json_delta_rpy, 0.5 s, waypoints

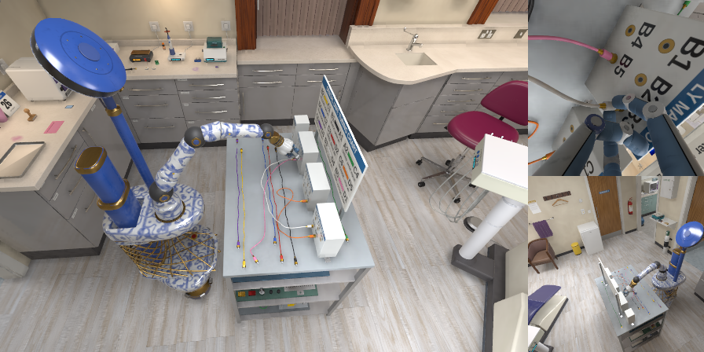R 754 156 1012, 69 2 -72, 72 4 69, 18, tips 0 28 102, 11 -4 144, -11 -5 143. Base. Camera 489 -797 1968, 6 65 -75, 100 -7 2

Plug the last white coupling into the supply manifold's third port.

{"arm": {"position": {"x": 5.7, "y": -0.4, "z": 2.2}, "rotation": {"roll": -0.1, "pitch": -0.4, "yaw": 0.5}, "grip": 0.03, "thumb": {"thumb_x": 0.0, "thumb_y": -0.1, "thumb_z": -0.7}, "index": {"index_x": -17.6, "index_y": 2.1, "index_z": -7.8}, "middle": {"middle_x": 17.3, "middle_y": 2.7, "middle_z": -7.4}}, "base": {"forward": 0.0, "left": 0.3, "turn_left": 0.0}}
